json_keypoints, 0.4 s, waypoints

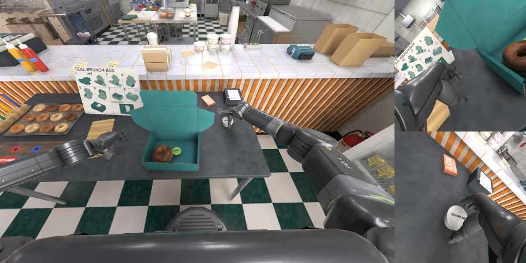R 653 -214 35, 5 0 -100, 100 -5 5, 94, tips 15 -7 124, 21 102 126, 4 102 125, -12 102 122, -27 99 105. L 420 360 105, 17 -3 -99, -97 17 -17, 45, tips 15 -17 124, 21 -77 125, 4 -77 125, -13 -77 122, -27 -80 110. Base. Head -1 51. Camera 69 0 656, 62 -1 -78, -2 -100 0
{"right": {"points": [647.3, -214.4, 154.6, 596.2, -211.8, 32.1, 709.9, -217.2, 37.5], "thumb": [14.7, -7.4, 124.5], "index": [20.9, 101.6, 125.5], "middle": [3.8, 101.5, 125.3], "ring": [-12.4, 101.8, 122.0], "little": [-27.2, 99.0, 105.1]}, "left": {"points": [399.7, 364.0, 223.7, 388.3, 365.7, 99.9, 451.7, 354.4, 111.1], "thumb": [15.3, -16.6, 124.1], "index": [20.9, -76.6, 125.2], "middle": [3.9, -77.4, 125.4], "ring": [-12.9, -77.2, 121.7], "little": [-27.1, -79.7, 109.6]}, "base": [0.0, 0.0, 0.000], "head": [-0.021, 0.893]}

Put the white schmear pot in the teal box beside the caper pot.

{"right": {"points": [646.7, -213.8, 141.1, 595.9, -211.3, 18.4, 709.4, -216.8, 24.0], "thumb": [14.7, -7.1, 124.6], "index": [20.8, 101.6, 125.9], "middle": [3.8, 101.1, 125.3], "ring": [-12.4, 101.9, 122.0], "little": [-27.6, 100.1, 104.3]}, "left": {"points": [399.5, 364.0, 223.6, 388.2, 365.6, 99.7, 451.6, 354.3, 111.0], "thumb": [15.3, -15.8, 124.1], "index": [20.9, -76.4, 125.2], "middle": [4.0, -77.6, 125.2], "ring": [-12.9, -76.9, 121.7], "little": [-27.2, -79.9, 109.5]}, "head": [-0.019, 0.893]}
